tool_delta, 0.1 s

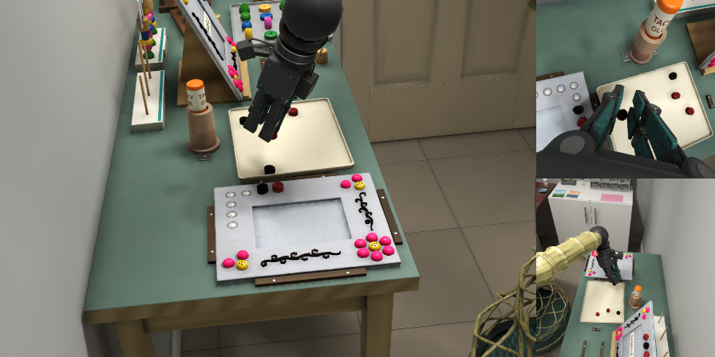R -45 602 998, -37 91 19, 44 -1 90, 18. Camera 1510, -4 58 81, 100 6 0

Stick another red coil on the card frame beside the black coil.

R500448504501501499497
